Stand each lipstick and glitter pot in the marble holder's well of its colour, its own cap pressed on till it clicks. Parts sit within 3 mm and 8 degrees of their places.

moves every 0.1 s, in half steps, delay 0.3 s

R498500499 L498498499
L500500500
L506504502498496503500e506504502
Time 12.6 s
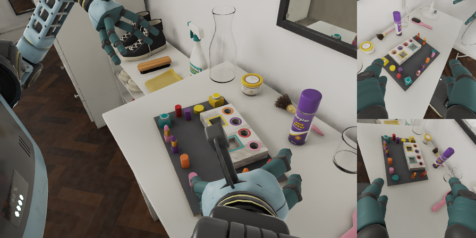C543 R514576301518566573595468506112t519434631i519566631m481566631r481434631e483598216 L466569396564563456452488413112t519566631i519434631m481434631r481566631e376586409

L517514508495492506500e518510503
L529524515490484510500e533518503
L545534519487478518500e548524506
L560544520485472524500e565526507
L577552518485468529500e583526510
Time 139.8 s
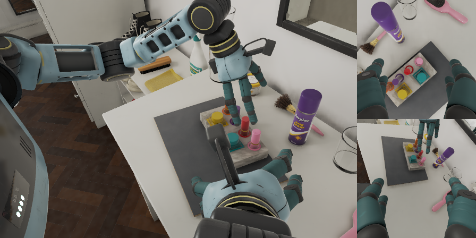C543 R515576301518566573595468506112t519434631i519566631m481566631r481434631e483598216 L530592366540590484463500407112t519567631i519434631m481435632r481565632e447581401

hold
hold
hold
hold
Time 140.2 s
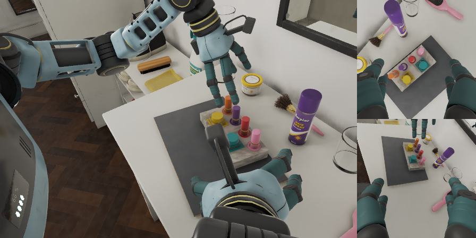C543 R514576301518566573595468506112t519434631i519566631m481566631r481434631e483598216 L522584371540591484462500407112t519566631i519434631m481434631r481566632e444579405

hold
hold
hold
hold
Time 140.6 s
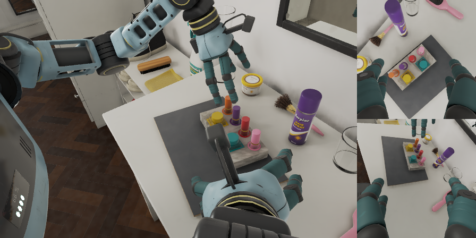C543 R514576301518566573595468506112t519434631i519566631m481566631r481434631e483598216 L522584372539591484463500407112t519566631i519434631m481434631r481566632e444579405

hold
hold
hold
hold
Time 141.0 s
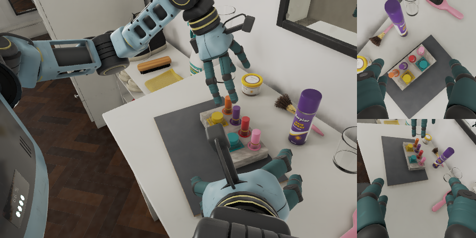C543 R514576301518566573595468506112t519434631i519566631m481566631r481434631e483598216 L522584372539591484463500407112t519566631i519434631m481434631r481566632e444579405

done
